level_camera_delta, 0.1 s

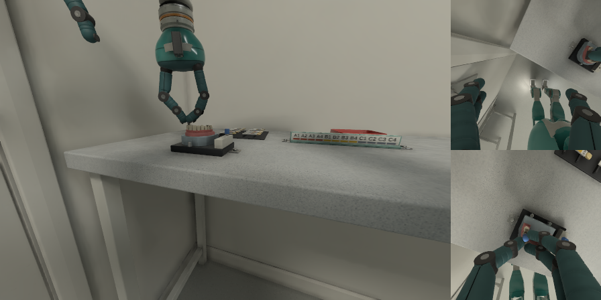R -79 6 326, 4 100 6, 99 -5 15, 0, tips 0 -10 146, 12 10 147, -12 4 145. L -267 -113 239, 0 100 0, 99 0 10, 126, tips 0 75 145, 12 -74 147, -12 -74 147. Base. Camera 80, 0 24 97, 100 0 0

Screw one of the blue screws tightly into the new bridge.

R500501500499515499501t500499500i500501500m500501500 L500500500 B500500500
